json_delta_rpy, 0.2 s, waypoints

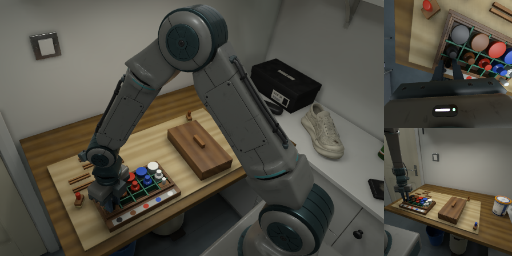R 462 184 65, 0 0 -100, 33 -95 0, 19. Base. Camera -8 389 787, 52 -55 -65, -67 -74 9

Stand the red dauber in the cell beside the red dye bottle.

{"arm": {"position": {"x": 1.0, "y": 0.9, "z": 15.7}}}
